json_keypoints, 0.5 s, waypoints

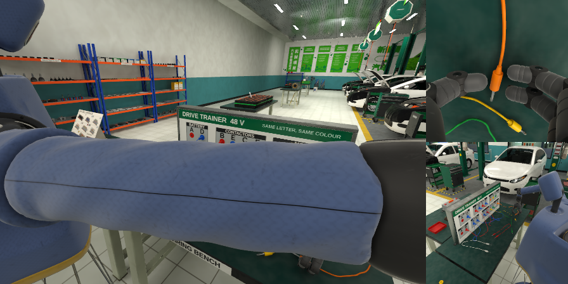R 787 -463 14, -8 17 -98, -92 -40 0, 24, tips 0 -24 159, 15 22 160, -15 23 160. Base. Camera 221 -688 642, 53 78 -34, 83 -56 1
{"arm": {"points": [796.6, -483.2, 131.6, 807.5, -454.1, 13.6, 767.2, -471.7, 13.8], "thumb": [0.0, -24.1, 158.6], "index": [15.2, 22.2, 160.3], "middle": [-15.2, 22.8, 159.9]}, "base": [0.0, 0.0, 0.000]}

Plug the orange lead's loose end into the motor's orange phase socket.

{"arm": {"points": [795.4, -483.1, 117.7, 799.2, -457.4, -0.3, 773.7, -468.5, -0.2], "thumb": [0.0, -16.6, 158.6], "index": [15.2, 13.0, 159.7], "middle": [-15.2, 12.9, 159.9]}}
